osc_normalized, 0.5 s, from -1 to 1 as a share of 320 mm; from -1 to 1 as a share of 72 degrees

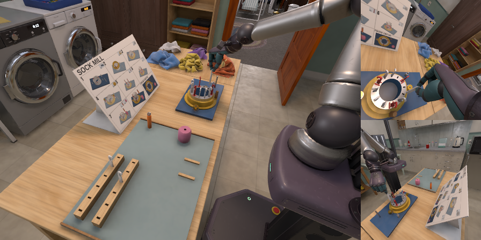R 490 -350 181, 5 -3 -100, 87 -49 6, 0, tips 15 39 124, 16 53 125, 6 45 63, -10 42 56, -22 42 51. Base. Camera 286 516 624, 28 -69 -67, -90 -43 7

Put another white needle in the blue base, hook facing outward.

[0.000, 0.004, -0.018, 0.000, 0.000, 0.000, 1.00, 0.000, 0.000, 0.000, 0.000, 0.000, 0.000, 0.000, 0.000, 0.000, 0.000, 0.000, 0.000, 0.000, 0.000, 0.000, 0.000, 0.000, 0.000]
